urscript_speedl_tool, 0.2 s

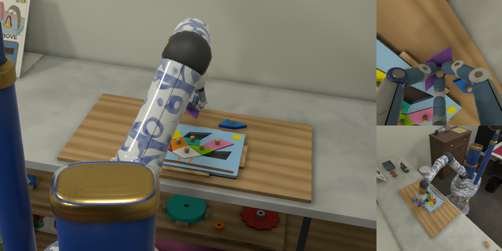R 59 764 1333, 11 95 29, 98 -15 13, 9, tips 0 -12 146, 11 6 146, -11 7 146. Base. Camera 1643, 3 53 85, 100 -6 0

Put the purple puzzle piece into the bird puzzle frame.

speedl(in_tool([-0.062, 0.001, -0.016, 0.36, 0.13, -1.24]), a=5)
rq_move(255)
set_thumb([0.000, 0.000, 0.000])
set_index([0.000, 0.000, 0.000])
set_middle([0.000, 0.000, 0.000])
set_base([0.000, 0.000, 0.00])
